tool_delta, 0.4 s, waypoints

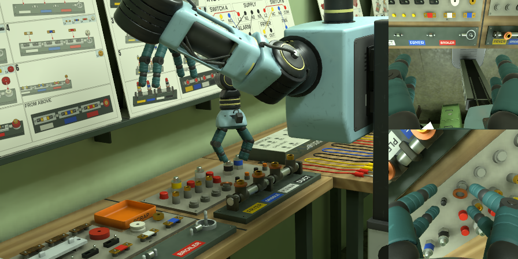R 83 499 1767, 1 99 -15, -97 -3 -24, 42, tips 19 -29 131, 19 29 131, -19 29 131, -19 -29 131. L -67 209 1403, 0 100 0, 60 0 80, 112, tips 19 66 131, 19 -66 131, -19 -66 131, -19 66 131. Base. Camera 597, -1 23 97, 100 5 0

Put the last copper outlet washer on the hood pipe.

R494521543499504521501i500500500m500501499r500500500 L500500500 B500500500
